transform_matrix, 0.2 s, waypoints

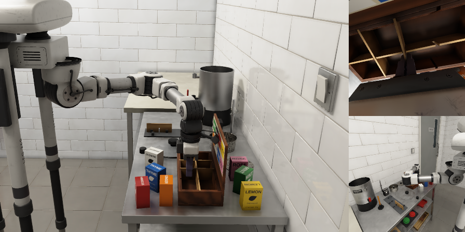R 675 -117 39, 0 0 -100, -1 -100 0, 3. Base. Camera 590 -1136 607, 3 94 -34, 100 -2 2
matrix: 1.000 -0.009 -0.002 0.675 -0.009 -1.000 0.003 -0.117 -0.002 -0.003 -1.000 0.039; gripper: 0.003
base: 0.000 0.000 0.000

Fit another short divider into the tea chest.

matrix: 1.000 -0.018 -0.002 0.675 -0.018 -1.000 0.003 -0.117 -0.002 -0.003 -1.000 0.034; gripper: 0.024
